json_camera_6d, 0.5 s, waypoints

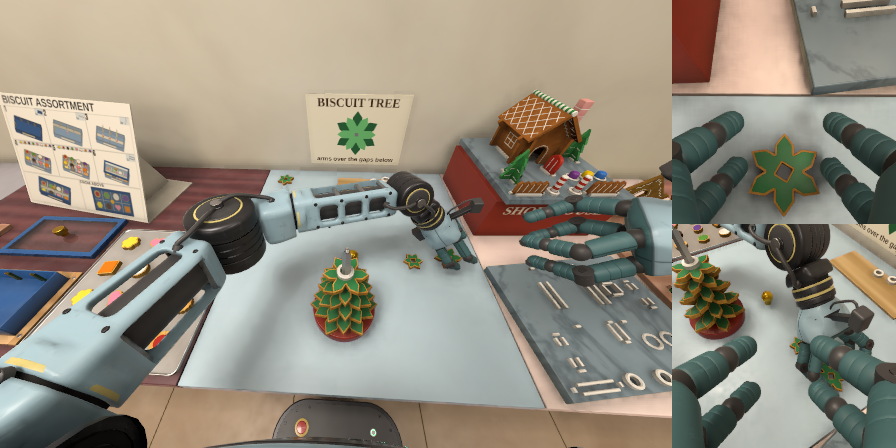R 280 20 311, -67 9 74, 54 -62 57, 35, tips 19 -26 131, 19 25 131, -19 26 131, -19 -25 131. L 283 59 516, 69 52 50, -5 73 -68, 52, tips 19 34 131, 19 -35 131, -19 -35 131, -19 35 131. Base. Head 3 47. Camera 459, 0 -68 -73
{"right": {"position": [0.280, 0.020, 0.311], "rotation": [-0.506, -0.783, -0.362, 0.544, -0.615, 0.571], "gripper": 0.035, "thumb": [0.019, -0.026, 0.131], "index": [0.019, 0.025, 0.131], "middle": [-0.019, 0.026, 0.131], "ring": [-0.019, -0.025, 0.131]}, "left": {"position": [0.283, 0.059, 0.516], "rotation": [0.719, -0.444, -0.535, -0.053, 0.732, -0.679], "gripper": 0.052, "thumb": [0.019, 0.034, 0.131], "index": [0.019, -0.035, 0.131], "middle": [-0.019, -0.035, 0.131], "ring": [-0.019, 0.035, 0.131]}, "base": [0.000, 0.000, 0.000], "head": [0.052, 0.820]}

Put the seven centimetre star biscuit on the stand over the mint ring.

{"right": {"position": [0.280, 0.020, 0.310], "rotation": [-0.506, -0.783, -0.362, 0.543, -0.615, 0.571], "gripper": 0.035, "thumb": [0.019, -0.026, 0.131], "index": [0.019, 0.026, 0.131], "middle": [-0.019, 0.025, 0.131], "ring": [-0.019, -0.025, 0.131]}, "left": {"position": [0.282, 0.070, 0.529], "rotation": [0.714, -0.449, -0.538, -0.052, 0.732, -0.679], "gripper": 0.040, "thumb": [0.019, 0.027, 0.131], "index": [0.019, -0.028, 0.131], "middle": [-0.019, -0.028, 0.131], "ring": [-0.019, 0.028, 0.131]}, "base": [0.000, 0.000, 0.000], "head": [0.055, 0.820]}
